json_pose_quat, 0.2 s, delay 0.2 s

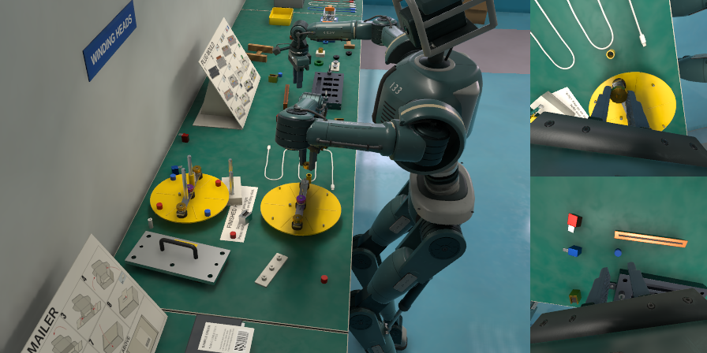R 430 -564 114, 0 1 -100, 41 -91 -1, 31. L 342 -22 126, 1 0 -100, -81 58 0, 26. Base. Camera 253 1384 1135, 12 -79 -60, -99 -15 0
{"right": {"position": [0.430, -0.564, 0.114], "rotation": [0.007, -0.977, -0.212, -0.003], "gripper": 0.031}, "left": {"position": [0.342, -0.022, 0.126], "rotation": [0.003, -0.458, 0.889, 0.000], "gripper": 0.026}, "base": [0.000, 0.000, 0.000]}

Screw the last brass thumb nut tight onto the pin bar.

{"right": {"position": [0.430, -0.563, 0.115], "rotation": [0.005, -0.977, -0.212, -0.003]}, "left": {"position": [0.341, -0.021, 0.126], "rotation": [0.003, -0.458, 0.889, -0.001], "gripper": 0.001}, "base": [0.000, 0.001, 0.003]}
